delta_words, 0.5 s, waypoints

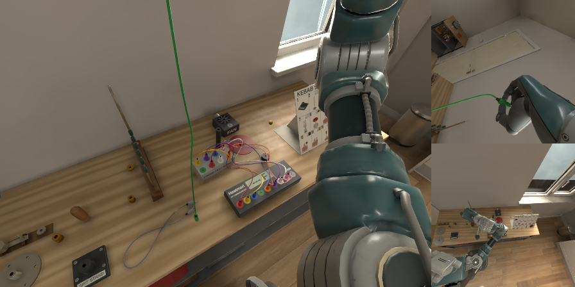R -53 -16 289, -51 75 43, -86 -44 -25, 1, tips 18 35 106, 19 56 107, 6 45 62, -10 43 56, -22 41 51. Base. Camera 741, 0 76 65, 100 0 0

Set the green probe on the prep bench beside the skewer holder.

R left 76 down 11 near 64 tipaway 4 ccw 6 tipright 7 close 1t502513494i503486490m500500500r500500500l500500500 B500500500
